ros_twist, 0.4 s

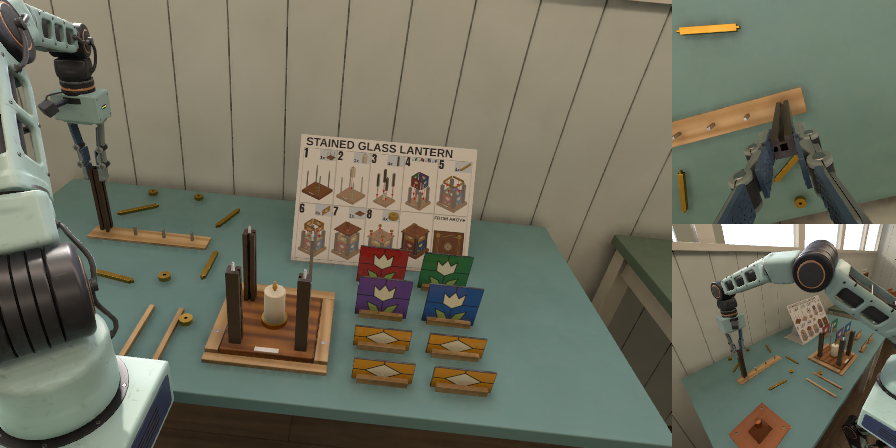R 609 260 174, 1 0 -100, 0 100 0, 22. Base. Camera -325 -319 657, 86 2 -51, 7 -99 8

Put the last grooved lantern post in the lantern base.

twist: {linear: {x: -0.009, y: -0.020, z: 0.148}, angular: {x: 0.00, y: 0.02, z: -0.05}}
gripper: {position: 0.000}
cmd_vel: {linear: {x: 0.000, y: 0.000}, angular: {z: 0.000}}
